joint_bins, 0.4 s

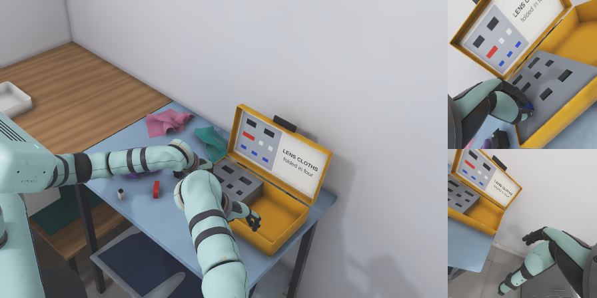R joints 108 52 -78 109 -139 98 -127, 515 -58 1083, 0 0 -100, 100 0 0, 81, tips 13 -10 103, 18 89 104, 3 90 105. L joints 43 40 -22 89 49 -98 81, 612 302 869, 4 1 -100, -92 -39 -4, 7, tips 12 -30 104, 19 -48 105, 3 -50 105. Torso joints 237. Base. Camera 159 -637 1910, 36 66 -65, 90 -44 6

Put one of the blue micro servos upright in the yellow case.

128 128 128 128 128 128 128 255 128 128 128 128 128 128 128 128 128 128 128 128 128 128 128 128 29 127 144 134 129 117 132 128 123 130 128 128 128 128
